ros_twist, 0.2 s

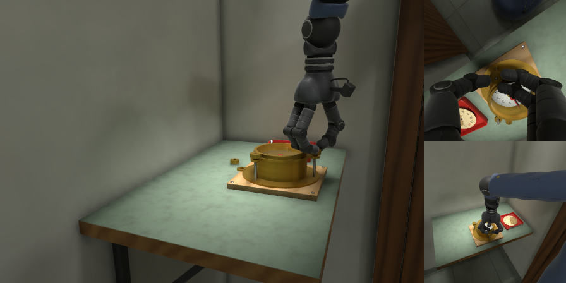R 630 -74 82, 1 0 -100, -17 99 0, 14, tips 0 -19 159, 15 19 160, -15 15 161. Base. Camera 41 374 279, 92 -31 -23, -33 -94 -3

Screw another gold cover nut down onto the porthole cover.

twist: {linear: {x: -0.002, y: -0.004, z: 0.005}, angular: {x: 0.05, y: -0.01, z: -1.83}}
gripper: {position: 0.000}
thumb: {thumb_x: 0.000, thumb_y: 0.000, thumb_z: 0.000}
index: {index_x: 0.000, index_y: 0.000, index_z: 0.000}
middle: {middle_x: 0.000, middle_y: 0.000, middle_z: 0.000}
cmd_vel: {linear: {x: 0.000, y: 0.000}, angular: {z: 0.00}}
